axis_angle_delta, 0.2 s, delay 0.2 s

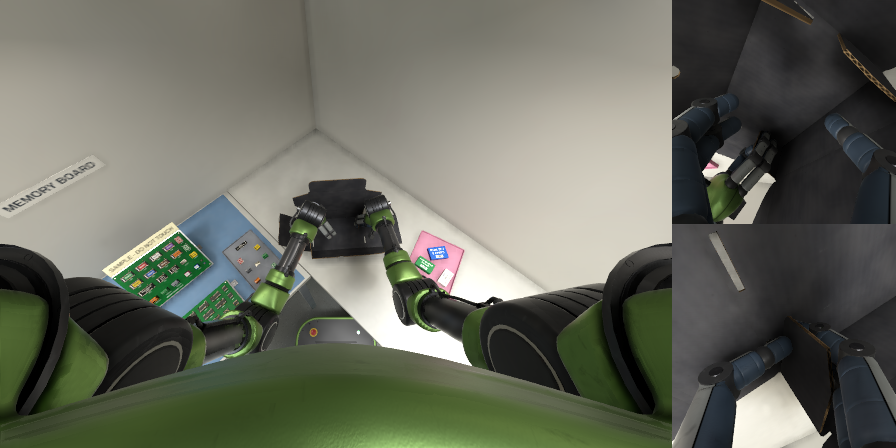R 562 -112 16, 26 42 -87, 11 88 45, 0, tips 0 -1 140, 12 13 147, -12 11 147. L 515 40 89, 5 -32 -95, 85 51 -13, 78, tips 0 47 146, 12 -48 147, -12 -47 146. Base. Head 0 63. Camera 93 0 938, 45 0 -89, 0 -100 0

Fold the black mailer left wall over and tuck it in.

right position: 0.0 0.1 -0.9; rotation: -0.68 0.69 0.26 0.6; gripper: 0.0; thumb: 0.0 0.4 -0.1; index: 0.0 -1.6 -0.6; middle: 0.0 -1.3 -0.5
left position: -0.4 5.9 2.3; rotation: 0.14 0.64 0.75 10.5; gripper: 6.9; thumb: 0.0 -0.4 0.0; index: 0.0 0.4 0.0; middle: 0.0 0.5 0.0
base: 0.0 0.0 0.0
head: 0.2 0.0
